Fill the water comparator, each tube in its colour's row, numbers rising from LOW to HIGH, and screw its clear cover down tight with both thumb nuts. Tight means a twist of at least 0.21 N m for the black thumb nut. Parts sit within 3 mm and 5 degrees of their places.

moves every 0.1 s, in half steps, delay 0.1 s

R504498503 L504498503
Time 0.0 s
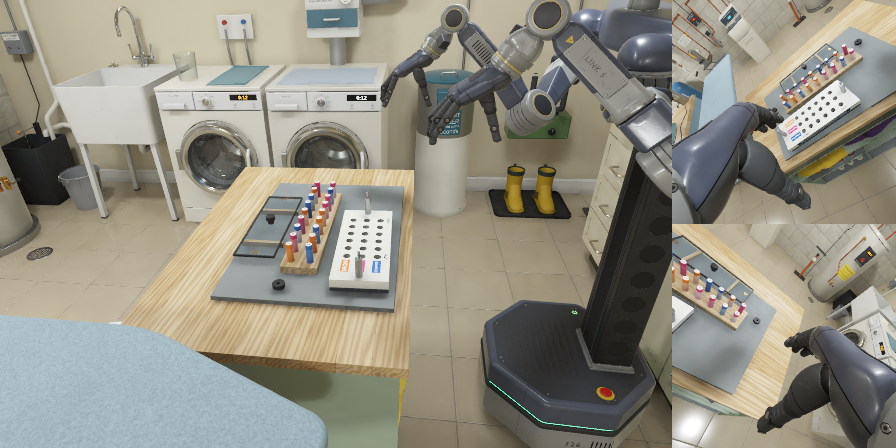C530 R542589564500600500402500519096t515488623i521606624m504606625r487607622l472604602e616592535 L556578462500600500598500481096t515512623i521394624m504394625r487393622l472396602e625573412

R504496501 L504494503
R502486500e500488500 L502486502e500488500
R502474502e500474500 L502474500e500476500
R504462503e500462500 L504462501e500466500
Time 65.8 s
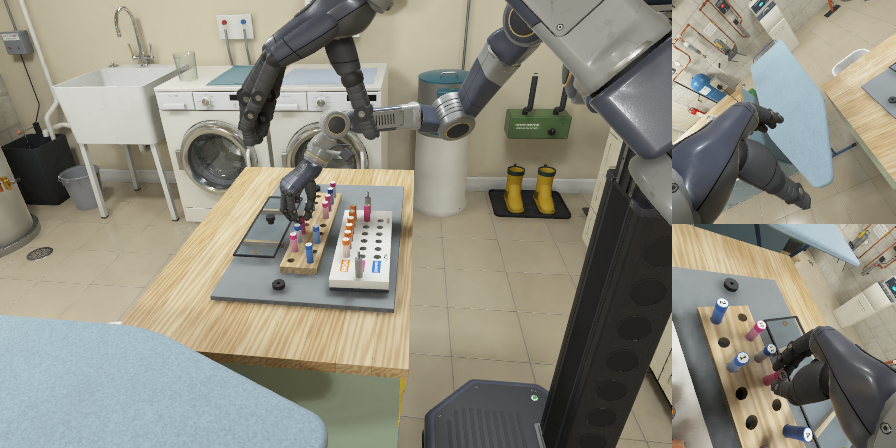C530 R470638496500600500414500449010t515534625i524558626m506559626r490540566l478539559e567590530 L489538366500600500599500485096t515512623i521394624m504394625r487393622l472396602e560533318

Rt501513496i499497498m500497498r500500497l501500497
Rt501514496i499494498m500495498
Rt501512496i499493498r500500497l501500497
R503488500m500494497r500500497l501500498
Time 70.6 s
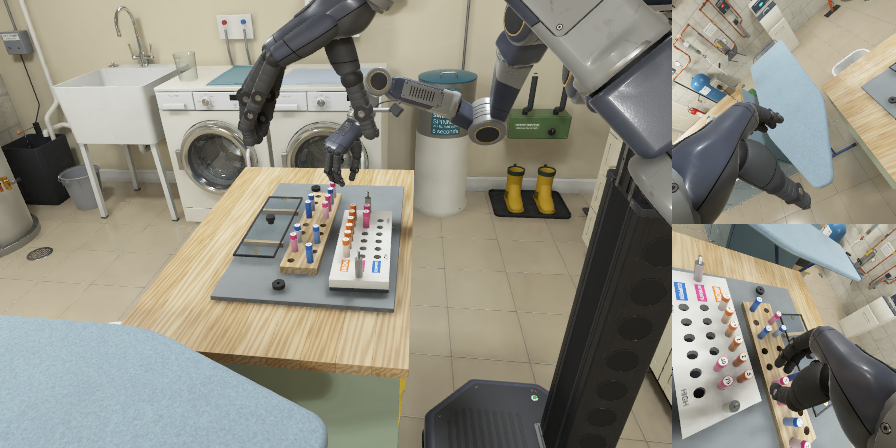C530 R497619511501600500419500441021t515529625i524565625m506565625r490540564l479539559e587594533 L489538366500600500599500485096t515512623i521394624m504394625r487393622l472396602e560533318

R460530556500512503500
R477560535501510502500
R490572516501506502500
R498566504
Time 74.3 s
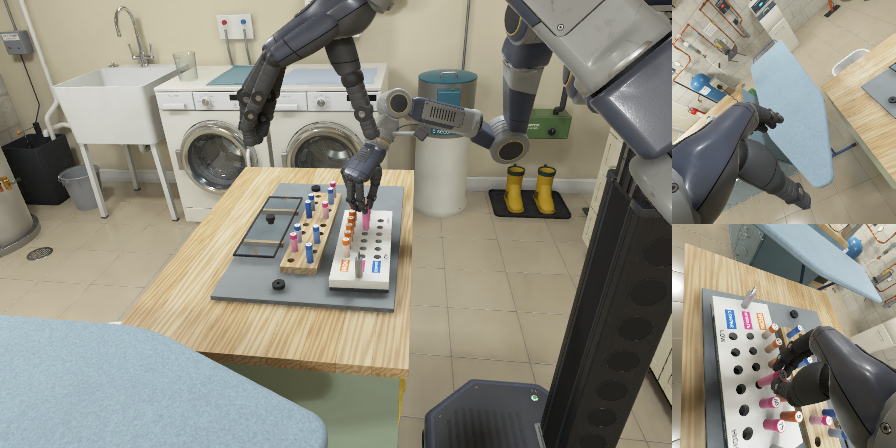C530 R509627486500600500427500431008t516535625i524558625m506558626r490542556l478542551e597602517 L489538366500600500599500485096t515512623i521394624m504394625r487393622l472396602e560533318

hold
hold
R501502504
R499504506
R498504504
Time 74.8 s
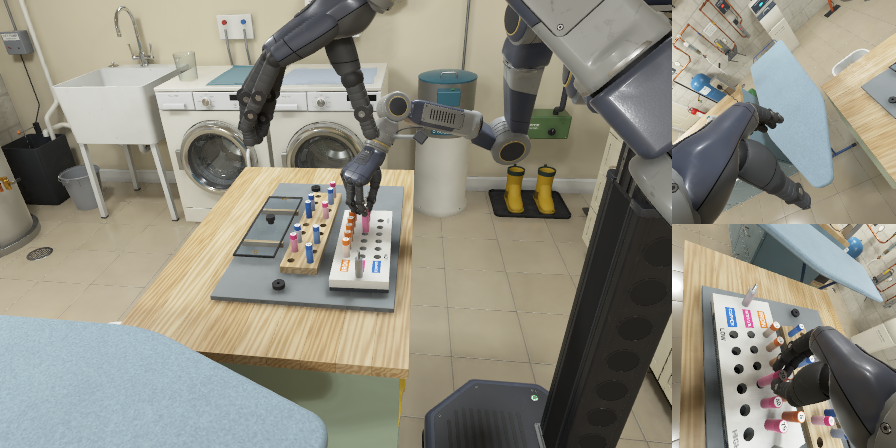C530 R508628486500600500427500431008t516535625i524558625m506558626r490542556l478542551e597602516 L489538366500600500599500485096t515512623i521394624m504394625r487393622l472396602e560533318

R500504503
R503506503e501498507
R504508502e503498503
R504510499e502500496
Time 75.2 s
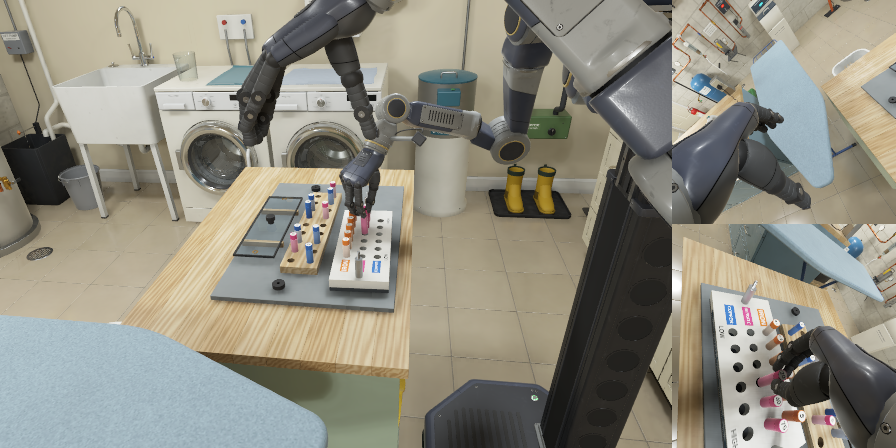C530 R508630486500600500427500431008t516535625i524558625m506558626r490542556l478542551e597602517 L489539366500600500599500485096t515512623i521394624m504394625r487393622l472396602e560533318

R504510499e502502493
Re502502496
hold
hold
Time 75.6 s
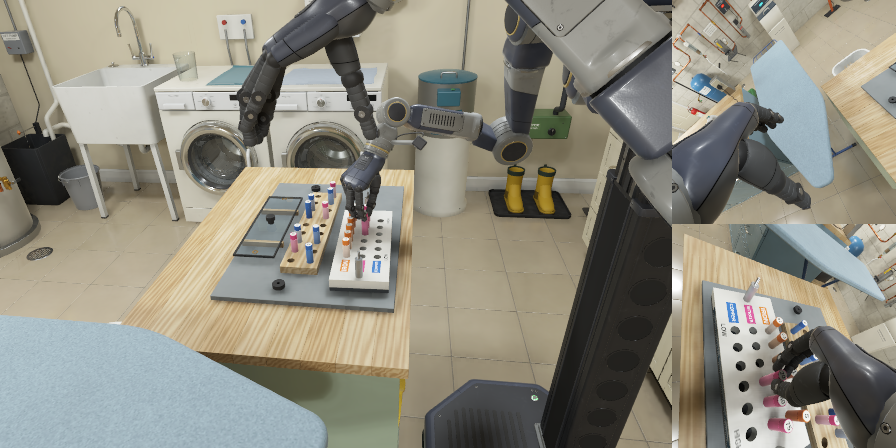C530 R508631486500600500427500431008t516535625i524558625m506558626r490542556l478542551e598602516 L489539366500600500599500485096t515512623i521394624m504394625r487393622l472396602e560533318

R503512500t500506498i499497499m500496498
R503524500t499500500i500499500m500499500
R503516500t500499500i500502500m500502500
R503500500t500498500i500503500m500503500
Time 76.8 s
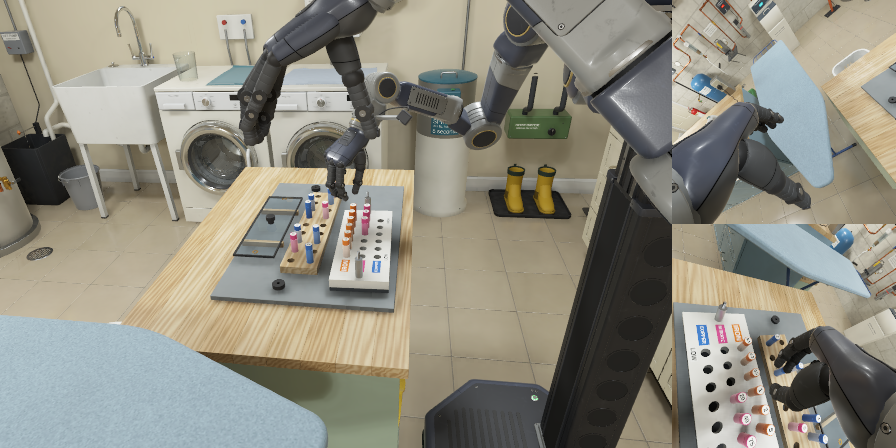C530 R497615484501600500422501438021t515529625i524565626m506565625r490541562l478539555e580595529 L490538366500600500599500485096t515512623i521394624m504394625r487393622l472396602e560533318

R399506477498512501500r500500502l501500502e410458504
R404518478500512503500r500500502e423466488
R426550483500512503500r500500502l500500502
R448576491500512503500l500500502
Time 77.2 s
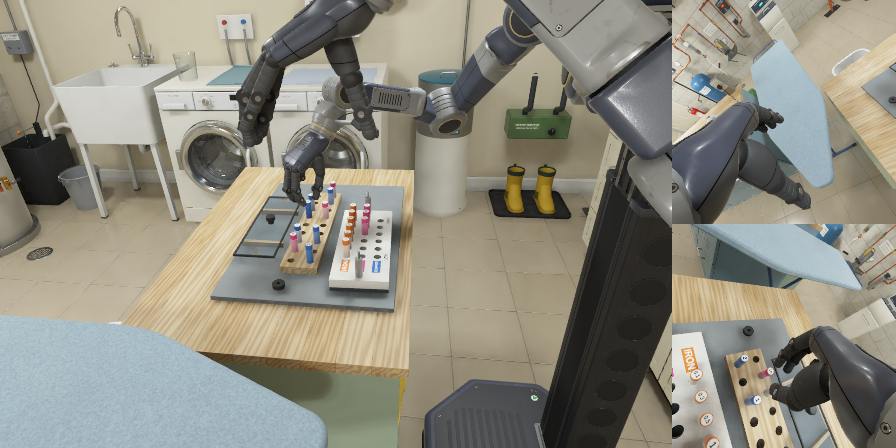C530 R474616478501600500417501445021t515529625i524565626m506565625r490541564l479539558e560586530 L489539366500600500599500485096t515512623i521394624m504394625r487393622l472396602e560533318

R476586499
R495580504
R504562505
R504540505
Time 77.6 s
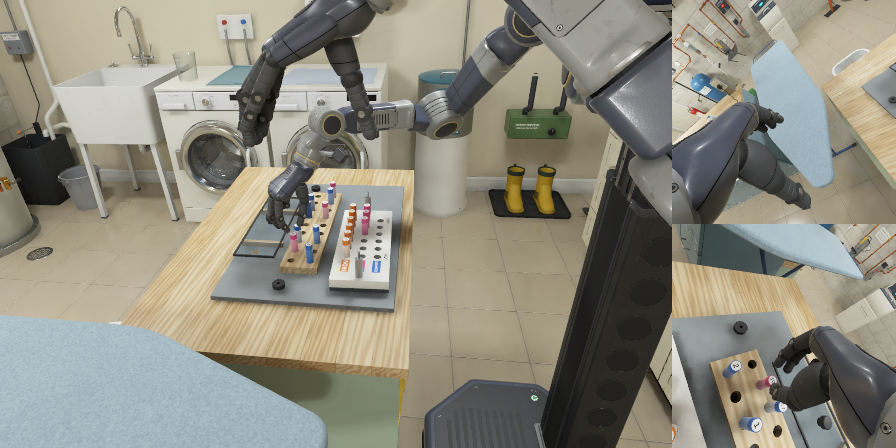C530 R467632476500600500414500449021t515529625i524565626m506565625r490541566l478539560e558588525 L489539366500600500599500485096t515512623i521394624m504394625r487393622l472396602e561533318

R504520505
hold
hold
hold
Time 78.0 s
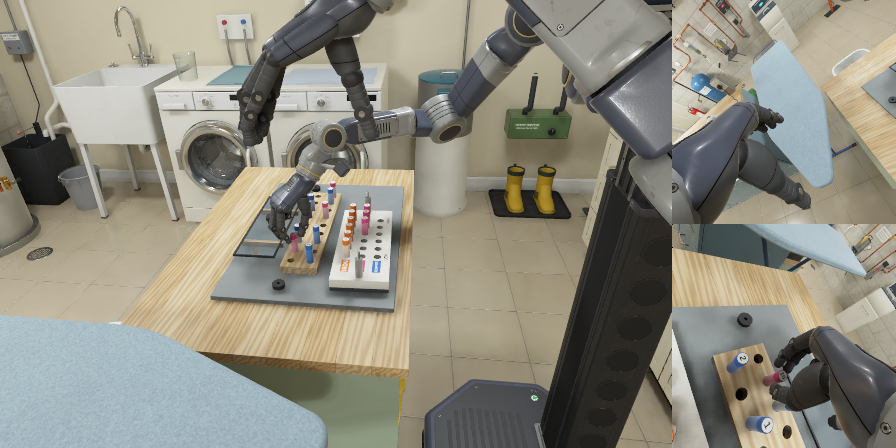C530 R467638476500600500414500449021t515529625i524565626m506565625r490541566l478539560e559589524 L489538366500600500599500485096t515512623i521394624m504394625r487393622l472396602e561533318

Rt500506500i500494500m500495500
hold
Rt500506500i500494500m500495500
Rt500506500i500494500m500495500
Rt500501500i500494500m500499500
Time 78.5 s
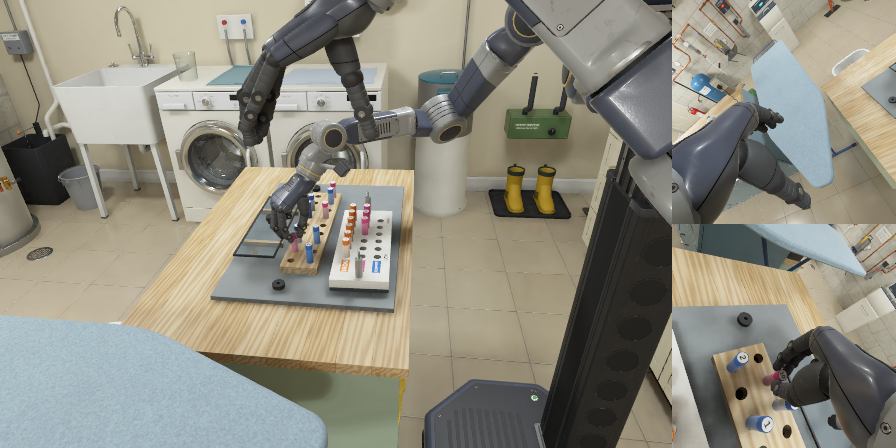C530 R467638476500600500414500449011t515534625i524559626m507560625r490541566l478539560e559589524 L489538366500600500599500485096t515512623i521394624m504394625r487393622l472396602e561533318

Rt500505498i499498499m500499499
R503500500t501510496i498497498m499497498r500500498l500500498
Rt501511496r500500497l501500497
R503488500t501509497i499496498
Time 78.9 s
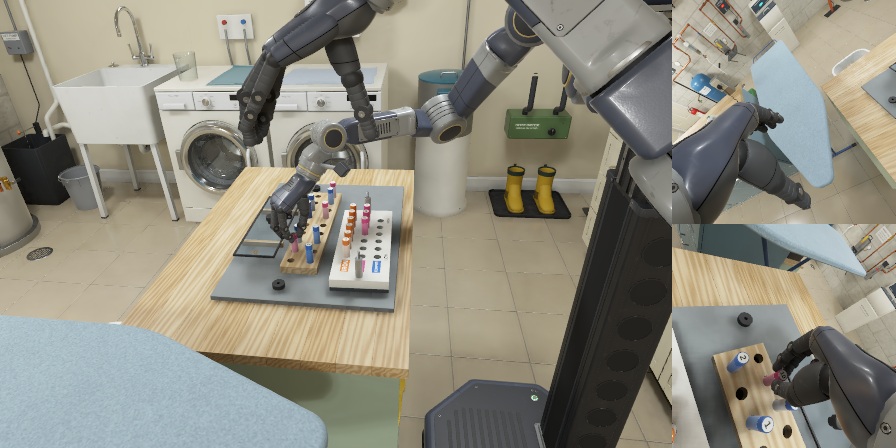C530 R467638476500600500414500449009t515535624i524558626m506560625r490541565l478539559e559589524 L489538366500600500599500485096t515512623i521394624m504394625r487393622l472396602e561533318

R501470502t501508498r500500497l501501497
R503444503500498500500i499495498r500500497e484482515
R501420502500494500500l500500498
R514412501500490500500r500500497l500500498
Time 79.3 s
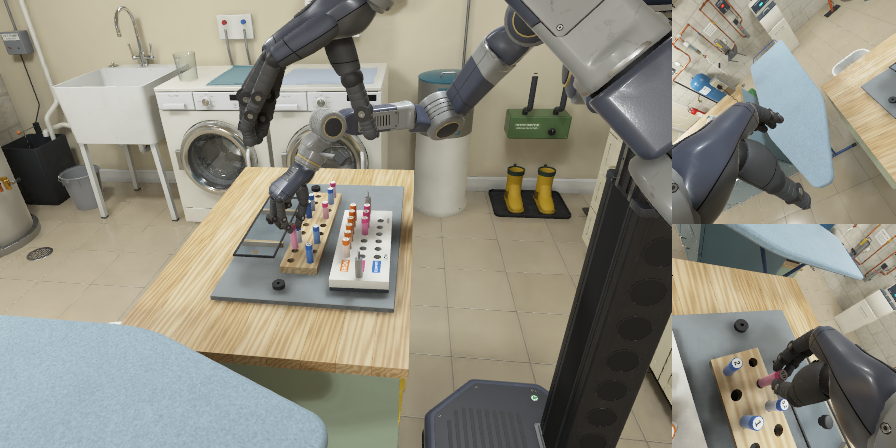C530 R467629476500600500415500448008t515535624i524558625m506560625r490541561l479540555e558588525 L489538366500600500599500485096t515512623i521394624m504394625r487393622l472396602e561533318

R535420502500488500500
R561444505500488500500m500496498r500501497l500501498
R588476506499488498500t501510497i499495498l500501498e552522517
R602496507499488498500t501511496i499494498m500495498r500501498e571532511 L504498502
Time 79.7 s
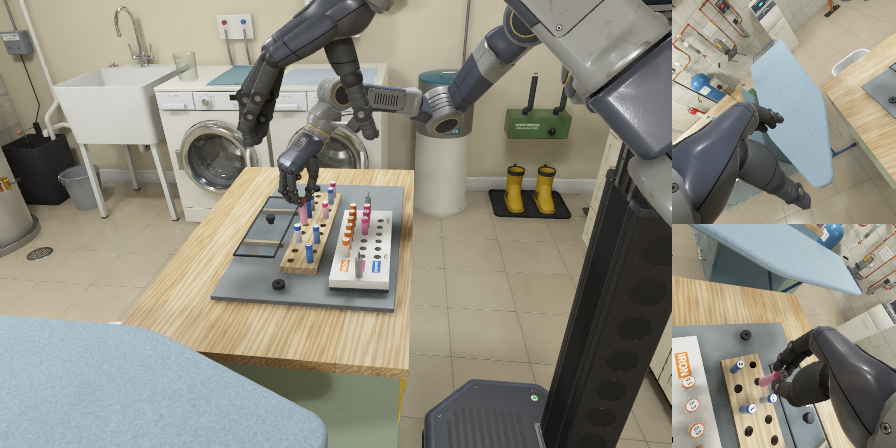C530 R476614477499600500419499441008t515535624i524558625m506559625r490541558l478540553e559586529 L489539366500600500599500485096t515512623i521394624m504394625r487393622l472396602e561533318

R606502506502488499500r500501499l500501499
R605504505502488499500l500501499
R605508505500488497500r500501499
R583526504499490498500
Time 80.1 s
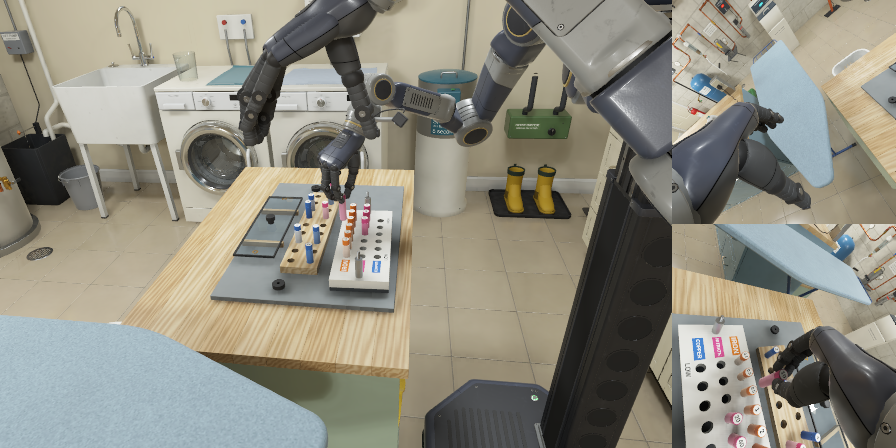C530 R499615478499600500425500434008t515536624i524558625m506559625r490542557l478542551e577594529 L490538366500600500599500485096t515512623i521394624m504394625r487393622l472396602e561533318

R545552502e565528457
R518562500e541516464
R506552501e524510473
R503532500e512506483
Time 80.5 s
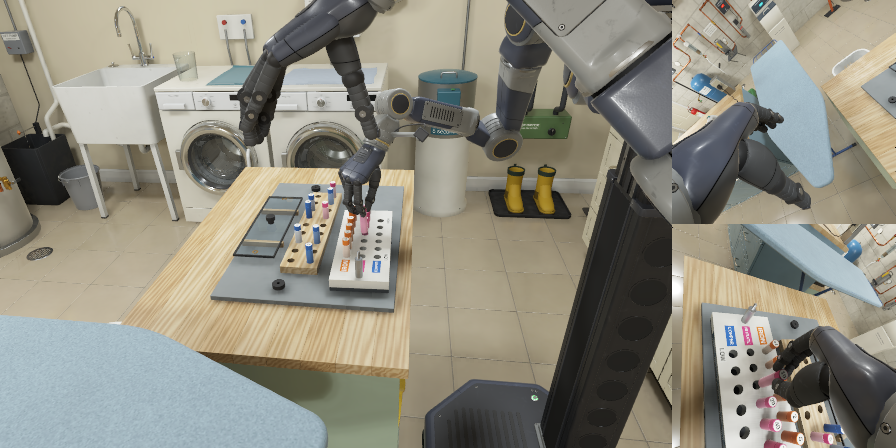C530 R507625478500600500427499432008t515536624i524558625m506559625r490542556l478542551e593601520 L490538366500600500599500485096t515512623i521394624m504394625r487393622l472396602e560533318

R503512500e502502493
Re499500498
hold
hold
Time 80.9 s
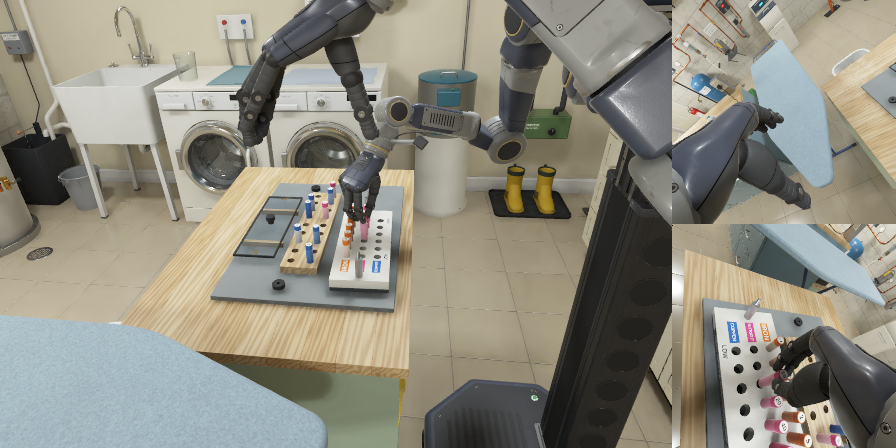C530 R507628478500600500427500431008t515536624i524558625m506559625r490542556l478542551e595602517 L489538366500600500599500485096t515512623i521394624m504394625r487393622l472396602e560533318

R501502502
R501506502
R501508502
R503510503
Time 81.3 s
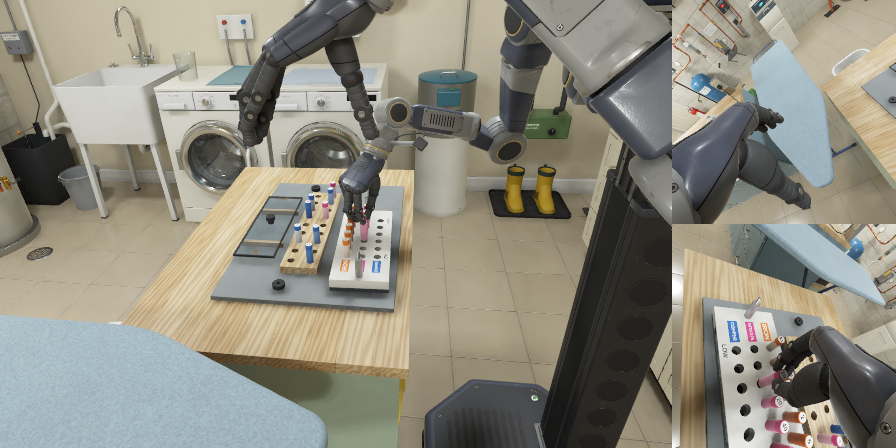C530 R507629478500600500427500431008t515536624i524558625m506559625r490542556l478542551e595602517 L489539366500600500599500485096t515512623i521394624m504394625r487393622l472396602e560533318

R504510502t500510497
R506510501
hold
hold
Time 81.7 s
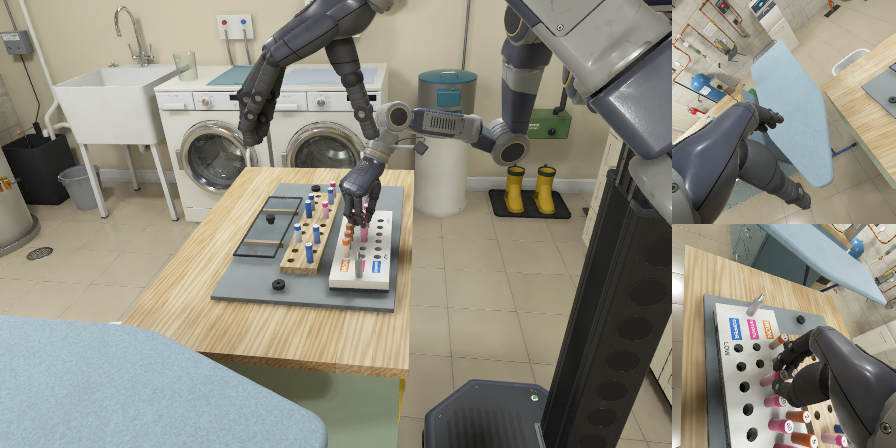C530 R508631478500600500427500432008t515536624i524558625m506559625r490542556l478542551e596603515 L489539366500600500599500485096t515512623i521394624m504394625r487393622l472396602e560533318

hold
R503512503t500505499i499497499m500497499
R504524502t501500500i500500501m500499500
Rt500499500i500502500m500502500
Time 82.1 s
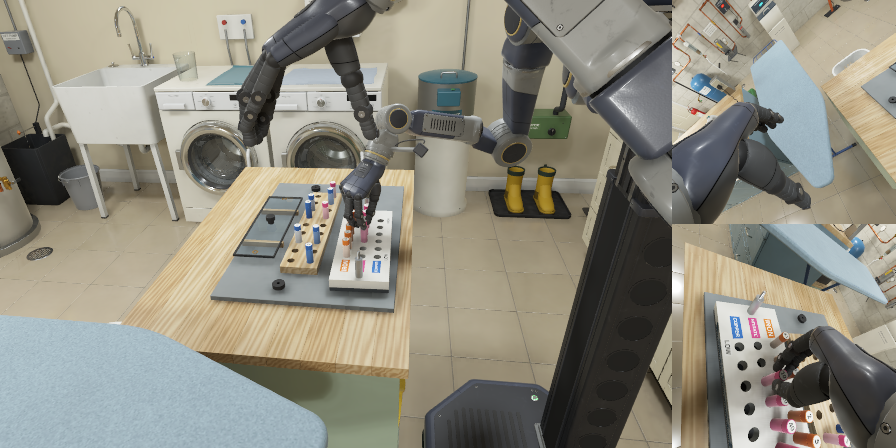C530 R508633478500600500427500432009t515535624i524558625m506559625r490542556l478542551e597603515 L489539366500600500599500485096t515512623i521394624m504394625r487393622l472396602e560533318

R503500500t500498500i500503500m500503500
R503478500t500497500i500504500m500504500
R503454503t500496500i500504500m500504500
R497432513500504500500i500503500m500502500r500500503l500499503
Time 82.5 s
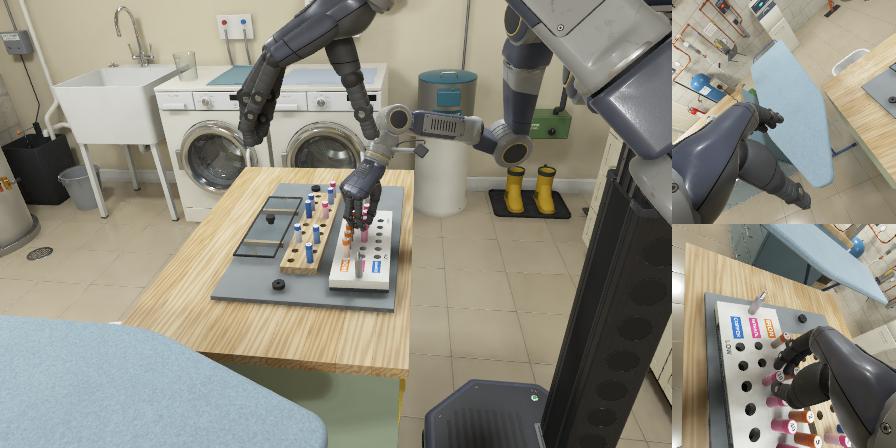C530 R508631478500600500427500432016t515532625i524562626m506563625r490542556l478542551e597603514 L489539366500600500599500485096t515512623i521394624m504394625r487393622l472396602e560533318

R487424526500510500500t500498500r500499504
R469448551500512500500r500497504l501498506
R453480575500512500500t500499500r500499505l500499503
R447496587500512500500l500500503
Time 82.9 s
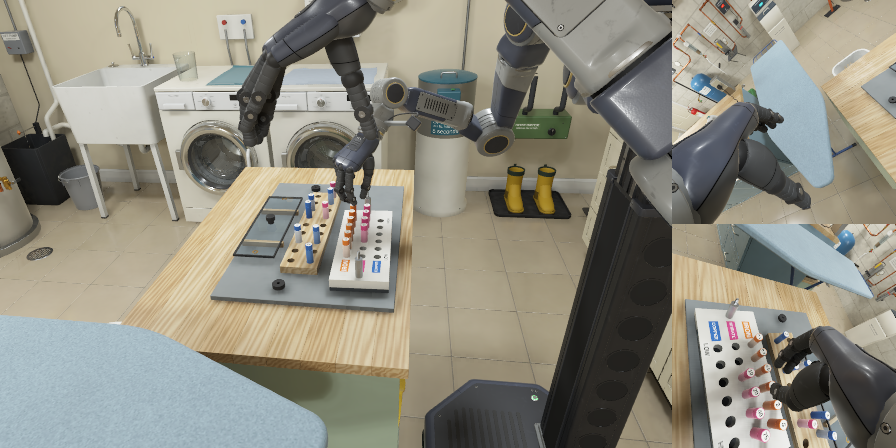C530 R503619486500600500423500437020t515530624i524564626m506565625r490540560l478540556e589599524 L489539366500600500599500485096t515512623i521394624m504394625r487393622l472396602e560533318

R446500588500512500500r500500504l500500502
R447500587498512501500e471470544
R450504585498510501500
R459528570501512502500r500500501l501500501
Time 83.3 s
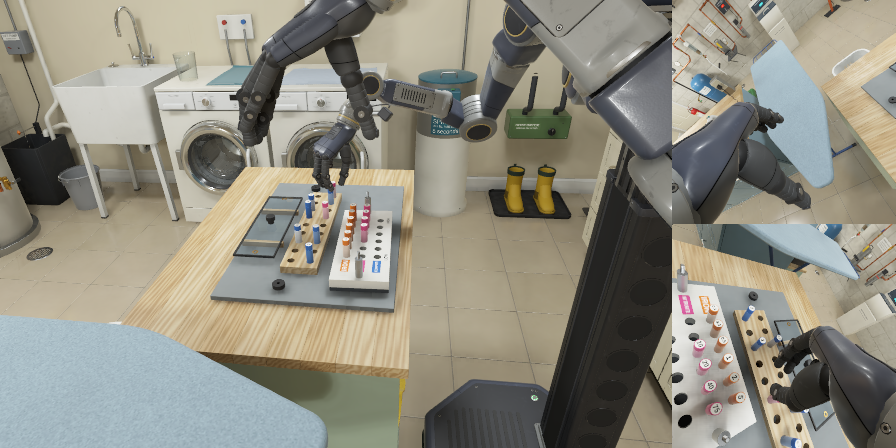C530 R490619505500600500417500444020t515529624i524564626m506565625r490540565l478540558e583593533 L489539366500600500599500485096t515512623i521394624m504394625r487393622l472396602e560533318

R471556547501512502500
R488570523
R499568506l500499501
R504554499
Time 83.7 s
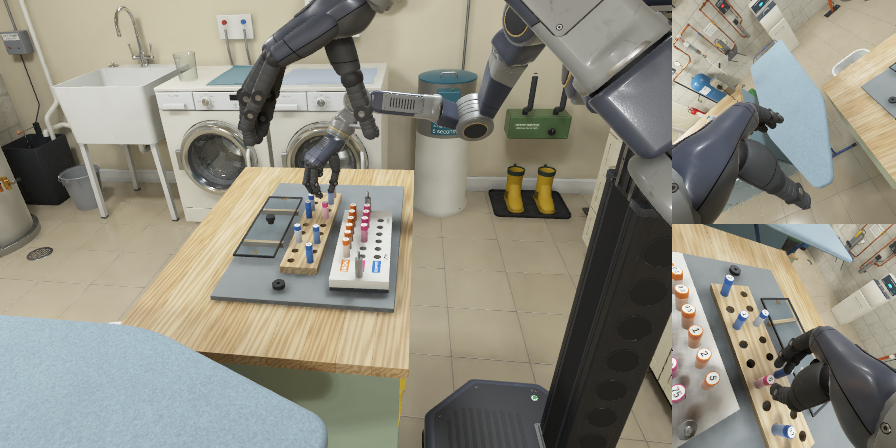C530 R485631514500600500414500449020t515529624i524564626m506565625r490540566l479540559e581593534 L489538366500600500599500485096t515512623i521394624m504394625r487393622l472396602e560533318

R503534500
R503516500
R503504500
hold
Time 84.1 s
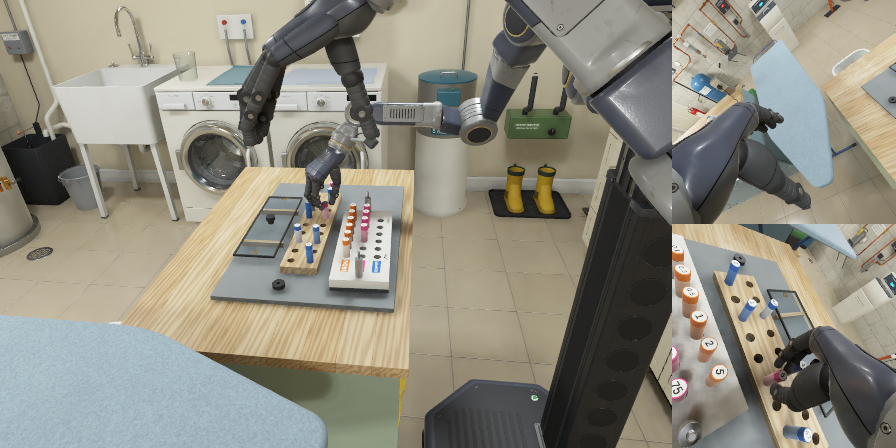C530 R485638514500600500414500449020t515529624i524564626m506565625r490540566l479539560e582595531 L489538366500600500599500485096t515512623i521394624m504394625r487393622l472396602e560533318

hold
Rt500505500i500495500m501496500
Ri500494500
Rt500505500i500494500m500495500
Rt500505500i500493500m500495500
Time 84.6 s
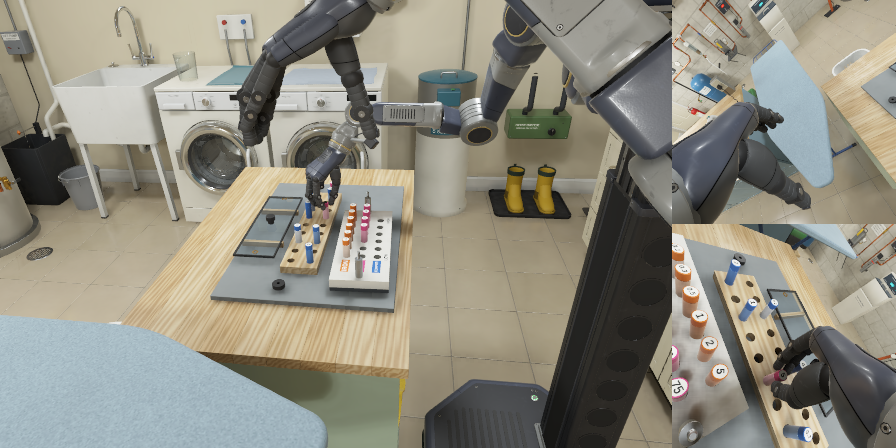C530 R485638514500600500414500449012t515533625i524560626m507561625r490540566l479539560e583595531 L489538366500600500599500485096t515512623i521394624m504394625r487393622l472396602e560533318

Rt501500500i500493500m500495500
Rt501504499i499498499m500499499
R501500502t501509497i499498498m500498498r500500498l500501498
Rt501515495i499497497m499497498r500500497l501500497
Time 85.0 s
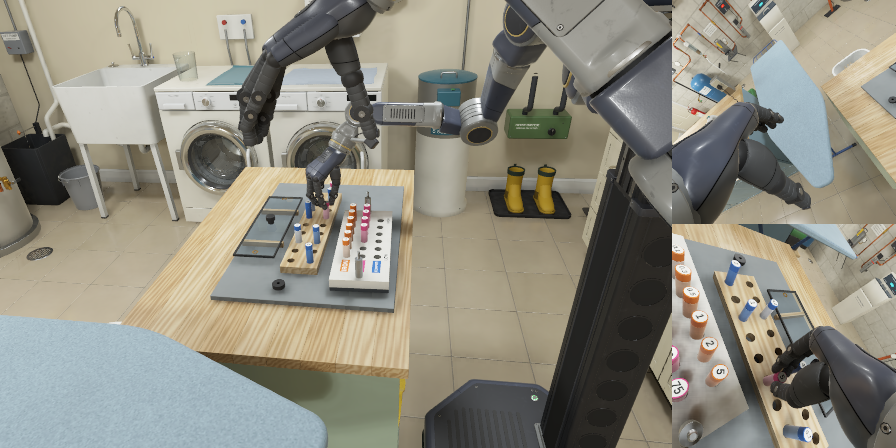C530 R485638514500600500414500449010t515533625i524556626m507559625r490540566l479539560e583595531 L489538366500600500599500485096t515512623i521394624m504394625r487393622l472396602e560533318

R501496502t501513496i499495498l501501497
R503480500i499493498m500495498r500500497l501501497
R503460500m500494498r500500497
R501434502500496500500t501510497l500500498e486480527
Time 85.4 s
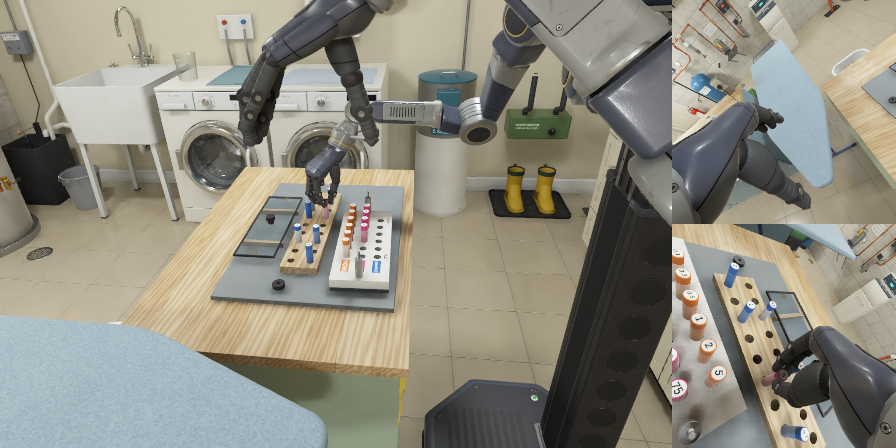C530 R485635514500600500414500449007t515536624i524557626m506559625r491540562l479540556e582595531 L489538366500600500599500485096t515512623i521394624m504394625r487393622l472396602e560533318

R503416497500492500500r500500497l500500498e479472535
R510412484500490500500e482474528
R519422466500490500500t501511497m500494497r499501497l500501498e484482518
R532452441499490498500
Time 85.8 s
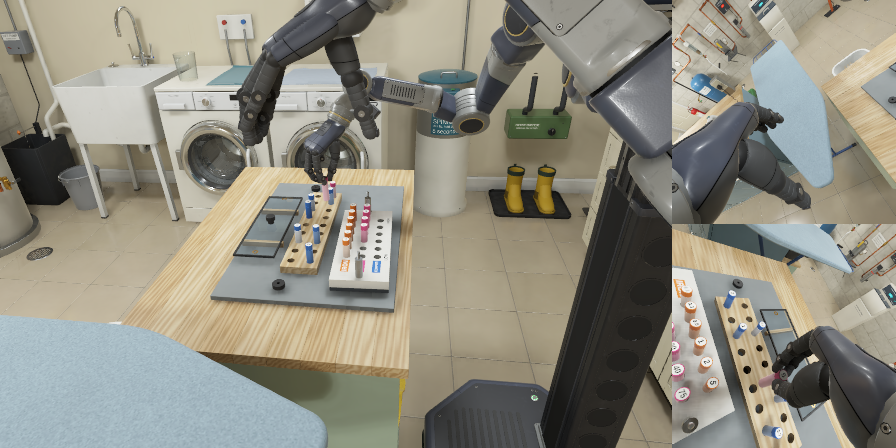C530 R486617511499600500417500444007t515535624i524556626m506559625r491540559l479540553e579590537 L489538366500600500599500485096t515512623i521394624m504394625r487393622l472396602e560533318

R542482422499490498500
R544494412500490500500r500501499l500501498
R544498412500490500500
R546500414500490500500
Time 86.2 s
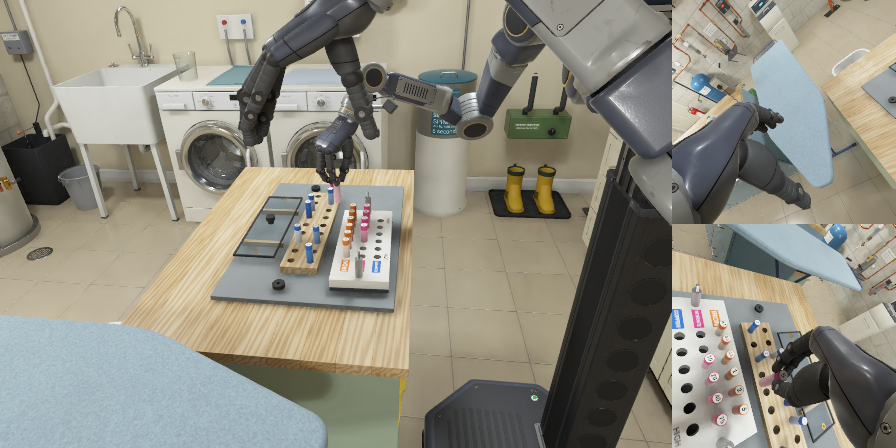C530 R494613494500600500422500438007t515535624i524556626m506559625r490541557l478542551e580592534 L489538366500600500599500485096t515512623i521394624m504394625r487393622l472396602e560533318

R546502414500490500500r500501499e505516475
R544510415499490498500e507516474
R540524423499492498500e515518467
R528546449500494500500e528520464
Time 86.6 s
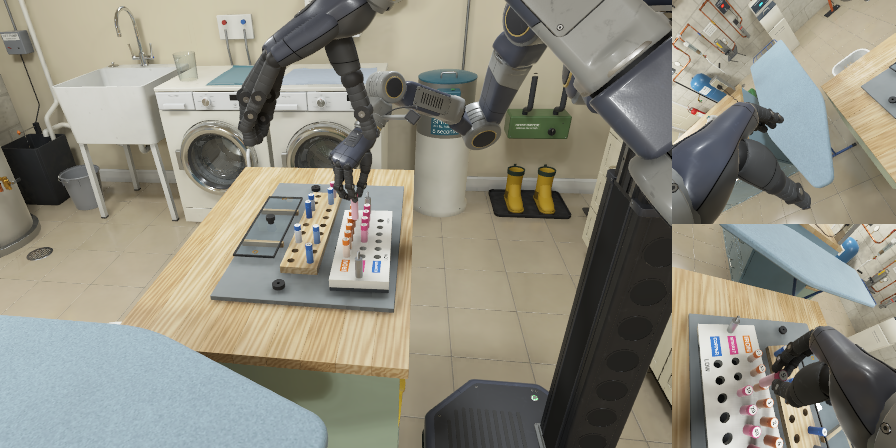C530 R504615475500600500426500432007t515535624i524556626m506559625r490542556l478542550e582596528 L489538366500600500599500485096t515512623i521394624m504394625r487393622l472396602e560533318

R514560479e536520465
R506556495e533516471
R503540500e522510479
R501520502e511504491
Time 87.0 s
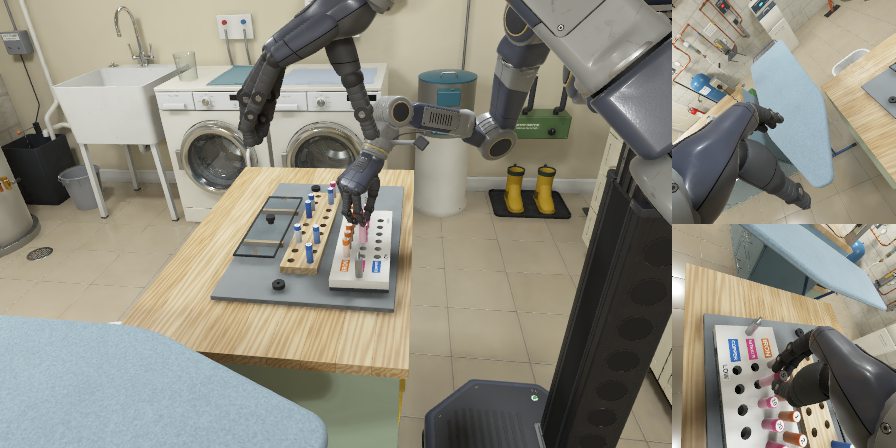C530 R506626470500600500428500431007t515535624i524556626m506559625r490542556l478542550e589600520 L489539366500600500599500485096t515512623i521394624m504394625r487393622l472396602e560533318

Re502502499
hold
hold
R504502502
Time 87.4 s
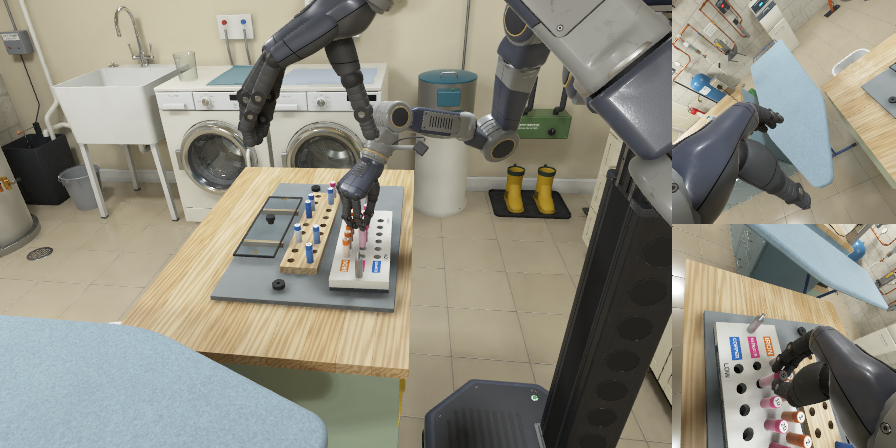C530 R506628470500600500427500431007t515535624i524556626m506559625r490542556l478542550e590601519 L489539366500600500599500485096t515512623i521394624m504394625r487393622l472396602e560533318

R505506503
R504510502
R501510502
R501510502
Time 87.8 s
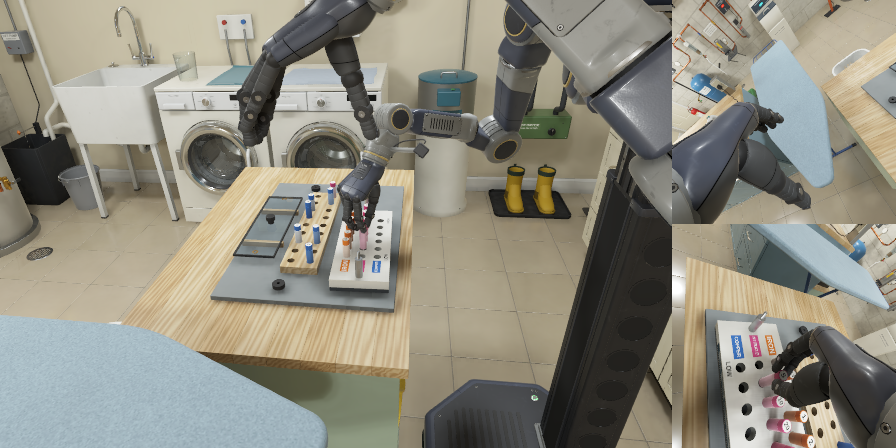C530 R507630470500600500428500431007t515535624i524556626m506559625r490542556l478542550e591602518 L489538366500600500599500485096t515512623i521394624m504394625r487393622l472396602e560533318

R503510503
hold
R503500500
hold
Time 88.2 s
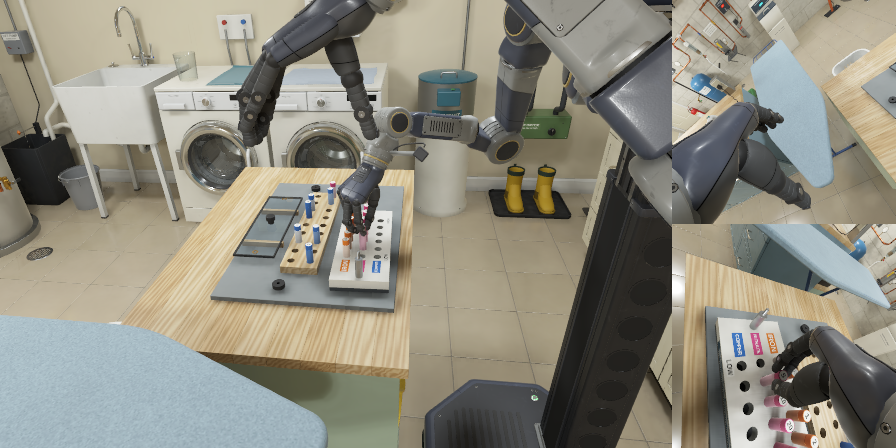C530 R506631470500600500427500431007t515535624i524556626m506559625r490542556l478542550e592602517 L489539366500600500599500485096t515512623i521394624m504394625r487393622l472396602e560533318

hold
R503512500t501509497i498496498m500496498r500501500
R504524502t500503499i499499499m500499499r500501500
Rt500499500i500501500m500501500r500499500
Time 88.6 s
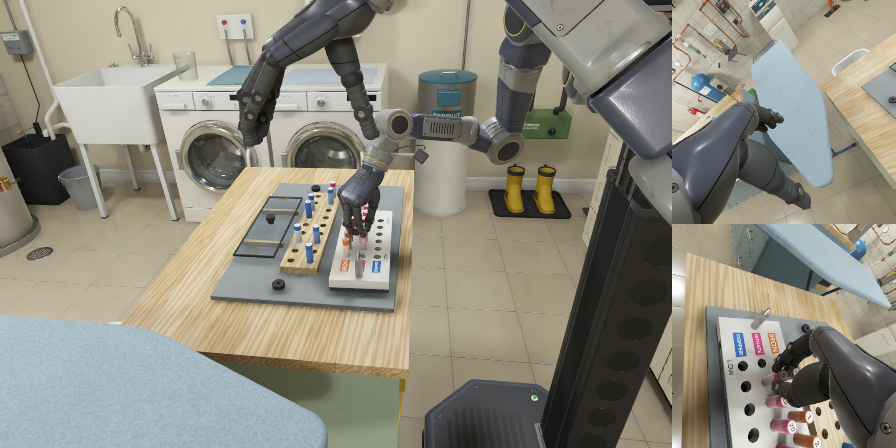C530 R507633470500600500428500431008t515535624i524556625m506559625r490543556l478542550e593602517 L489539366500600500599500485096t515512623i521394624m504394625r487393622l472396602e560533318

R501500502t500498500i501502500m500502500r500499500
R503476500t500497500i500503500m500503500
R503454503t500496500i500504500m500504500
R500430513500504500500t500496500i500507500m500504500r500499504l500498503
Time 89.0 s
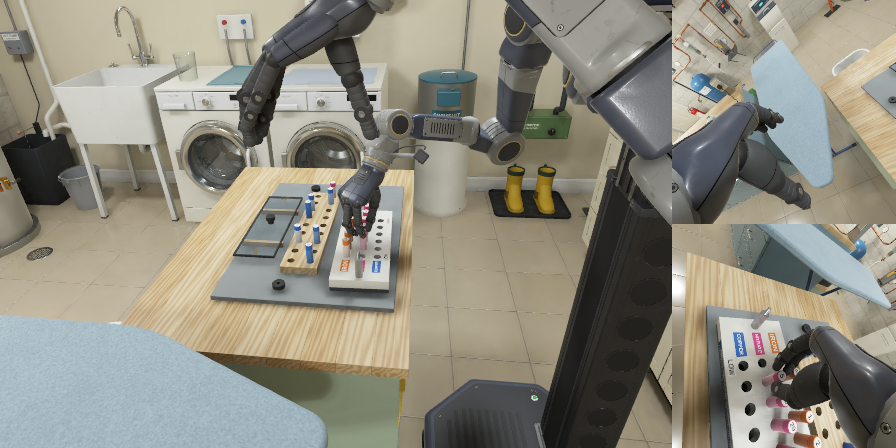C530 R507631470500600500428500431014t515532624i524559625m506562625r490542556l478542550e593602516 L489539366500600500599500485096t515512623i521394624m504394625r487393622l472396602e560533318

R496414527500506500500i500505500m500502500r500499503l500499503
R490428554500506500500r500499507l501498506e471476550
R483456581498508501500l501499503e487478547
R480480599498508501500i499500500l500500502e502482537
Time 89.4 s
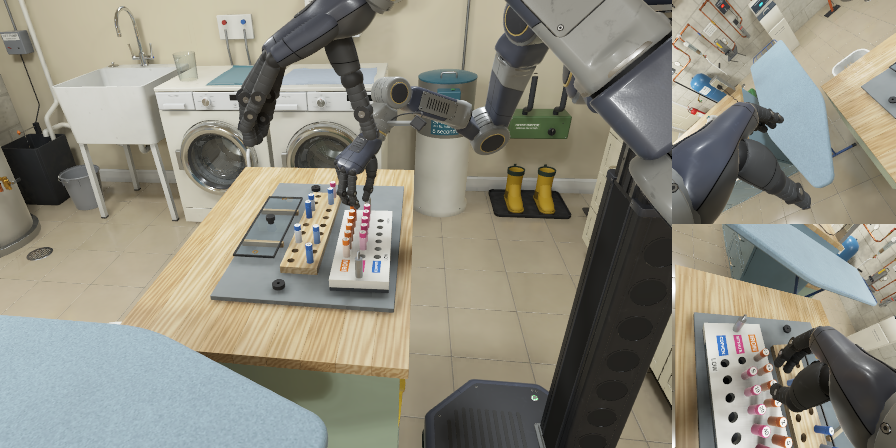C530 R505616479500600500425500434021t515529624i524565625m507565625r490540562l479540555e586598524 L489539366500600500599500485096t515512623i521394624m504394625r487393622l472396602e560533318

R481494603499508498500r500500502l500500502
R479498605500508500500r500500502
R478500603500506500500
R478500600500506500500r500500501l500500502
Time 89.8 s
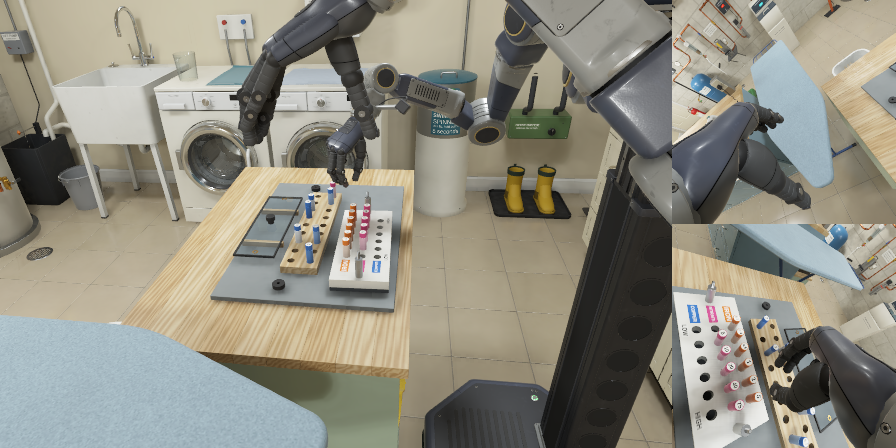C530 R500614501500600500421499439021t515529624i523565625m507565625r490540565l479539558e587595532 L489538366500600500599500485096t515512623i521394624m504394625r487393622l472396602e560533318

R478500600500508500500
R478500603500508500500
R480500602501508502500e491472536
R480506599501508502500e489472534
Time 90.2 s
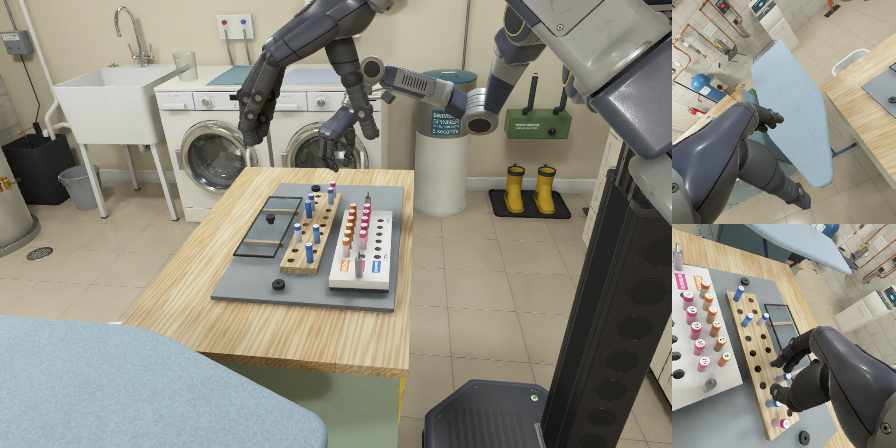C530 R494614523500600499418500443021t515529624i523565625m507565625r490540566l478539559e586591538 L489538366500600500599500485096t515512623i521394624m504394625r487393622l472396602e560533318

R482520595500508500500
R485548574500506500500
R491574549501506502500
R496580524
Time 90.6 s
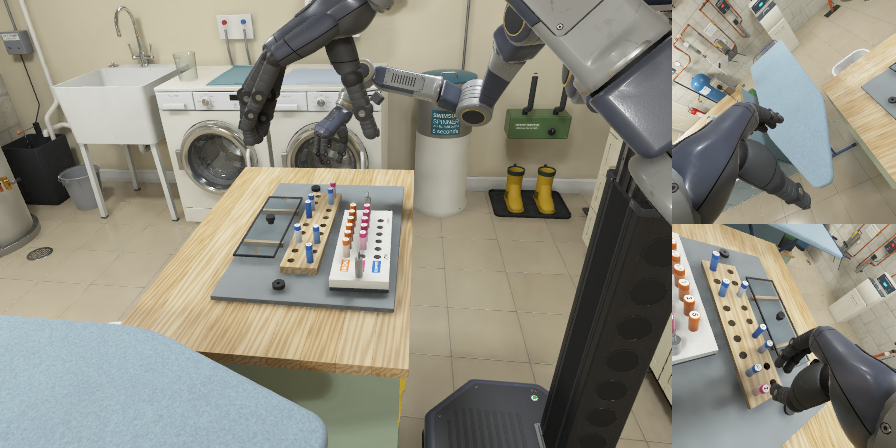C530 R490622542500600499415500448021t515529624i523565625m507565625r490540566l478539559e584586543 L489538366500600500599500485096t515512623i521394624m504394625r487393622l472396602e560533318

R499572506502502499500
R502554499
R503536497501500502500
R503516500
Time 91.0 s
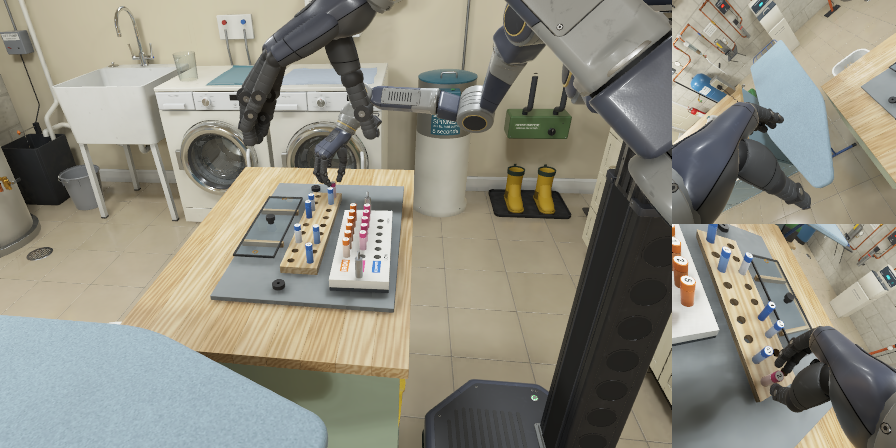C530 R490636543501600500414500449021t515529624i523565625m507565625r490540566l478539559e584589539 L489538366500600500599500485096t515512623i521394624m504394625r487393622l472396602e560533318

R503504500
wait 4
R502498499
hold
hold
hold
Rt500505500i500495500m500495500
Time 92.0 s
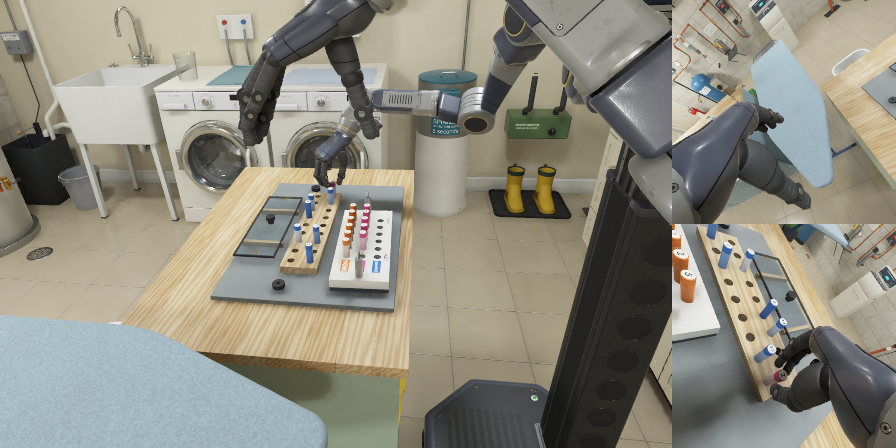C530 R490638543500600500414500449021t515529624i523565625m507565625r490540566l478539559e584590539 L489538366500600500599500485096t515512623i521394624m504394625r487393622l472396602e560533318

hold
Rt500505500i500495500m500495500
Rt500505500i500495500m500495500
Rt500502500i500495500m500495500
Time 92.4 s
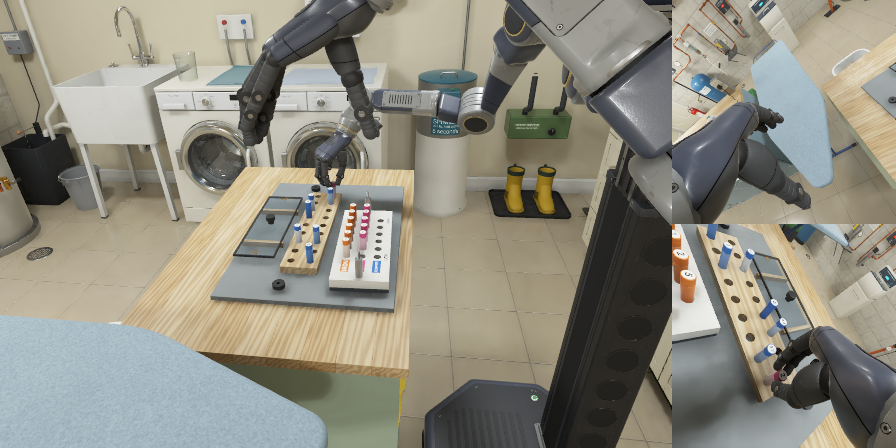C530 R490638543500600500414500449012t515533625i524560626m507560625r490540566l478539559e584590538 L489538366500600500599500485096t515512623i521394624m504394625r487393622l472396602e560533318

Rt500499500m500501500
Rt501506498i500498499m500498499
Rt501512496i499498498m499497498r500500498l501500498
Rt501511497r500500497
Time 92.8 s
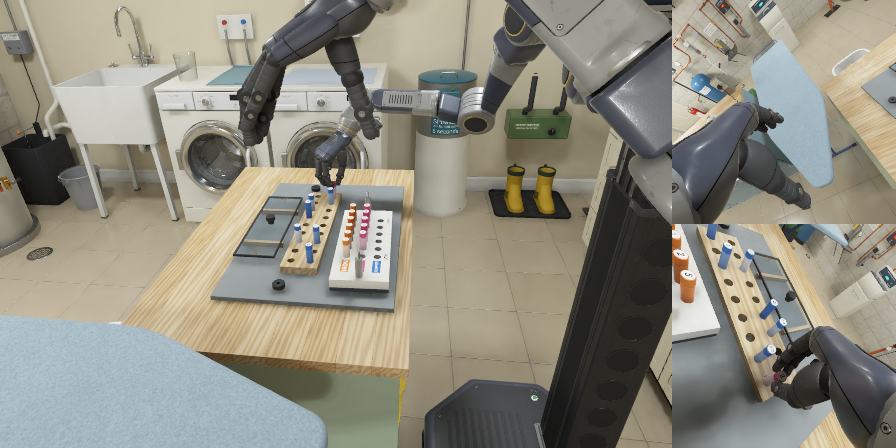C530 R490638543500600500414500449010t515533625i524557626m507559626r490540566l478539559e584590539 L489538366500600500599500485096t515512623i521394624m504394625r487393622l472396602e560533318

Ri499496499m500496498l501500497
R502488499t501508498m500495498r500500497e500492510
R502470499r500500497l500500498
R503444500500498500500i499495498l500500498
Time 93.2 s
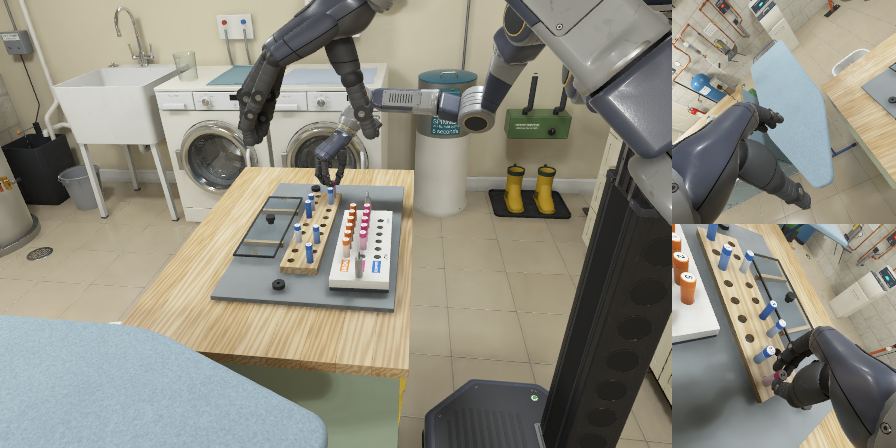C530 R490636543500600500414500449009t515535624i524558626m506559625r491540562l479539556e585590539 L489538366500600500599500485096t515512623i521394624m504394625r487393622l472396602e560533318

R503420500500496500500t501509497r500500497l500501498
R504408492500494500500l500501498
R507408474500494500500t501510497r499501497l500501498
R511428447499494498500t501511497i499495498m500495498l500501498
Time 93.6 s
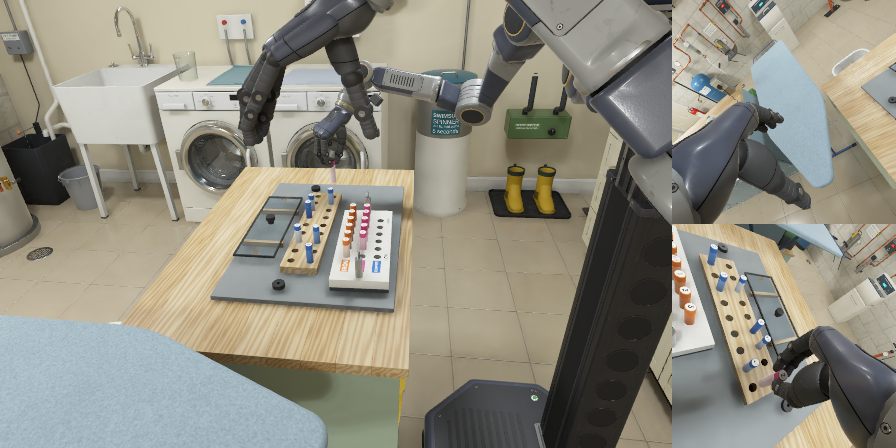C530 R490619542500600500416500446008t515535624i524558625m506559625r491540559l479540553e584586543 L489538366500600500599500485096t515512623i521394624m504394625r487393622l472396602e560533318

R516456422499494498500i499494498m500494497l500501498e502502499
R521480405500492500500r500501499e506512488
R521492403500492500500
R520498401500494500500t501512496r500501499
